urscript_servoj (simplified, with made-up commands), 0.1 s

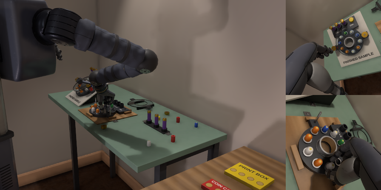R joints 64 33 -106 110 18 -63 87, 458 -60 43, 0 0 -100, 97 26 0, 11, tips 15 29 124, 16 64 126, 7 45 63, -10 43 56, -22 41 51. L joints 40 81 -39 129 63 -65 38, 461 315 273, 1 0 -100, -99 17 -1, 96, tips 15 12 123, 21 -106 124, 4 -106 125, -13 -107 122, -28 -104 102. Torso joints 781. Base. Camera -576 -920 526, 82 49 -29, 52 -86 1
right: servoj([1.1152, 0.5808, -1.8580, 1.9262, 0.3068, -1.1044, 1.5180])
right: rq_move(226)
right: set_thumb([0.015, 0.029, 0.124])
right: set_index([0.016, 0.064, 0.126])
right: set_middle([0.007, 0.045, 0.063])
right: set_ring([-0.010, 0.043, 0.056])
right: set_little([-0.022, 0.041, 0.051])
left: servoj([0.6966, 1.4089, -0.6828, 2.2431, 1.0976, -1.1326, 0.6714])
left: rq_move(0)
left: set_thumb([0.015, 0.012, 0.123])
left: set_index([0.021, -0.106, 0.124])
left: set_middle([0.004, -0.106, 0.125])
left: set_ring([-0.013, -0.107, 0.122])
left: set_little([-0.028, -0.104, 0.102])
set_torso([0.781])
set_base([0.000, 0.000, 0.0000])

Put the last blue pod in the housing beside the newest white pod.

right: servoj([1.1257, 0.5861, -1.8518, 1.9422, 0.3202, -1.1147, 1.5117])
right: rq_move(225)
right: set_thumb([0.015, 0.028, 0.124])
right: set_index([0.015, 0.065, 0.125])
right: set_middle([0.007, 0.044, 0.071])
right: set_ring([-0.010, 0.042, 0.060])
right: set_little([-0.022, 0.040, 0.055])
set_base([0.000, 0.000, 0.0003])
